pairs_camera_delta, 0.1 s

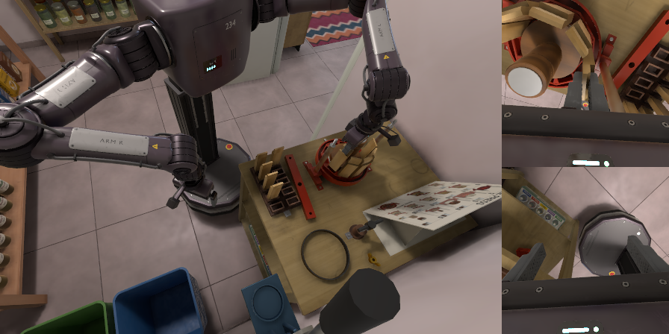R -178 99 780, -6 48 87, -93 -35 12, 110. L 336 -62 804, -7 48 88, -78 53 -35, 8. Base. Camera 1618, 6 -48 -87

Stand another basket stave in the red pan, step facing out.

R: position x=-1 y=+1 z=+0 | L: position x=-1 y=+4 z=+5 rotation rx=+0.1 ry=-0.3 rz=-0.8 grip=-8 | base forward=+0 left=+0 turn_left=+0.0
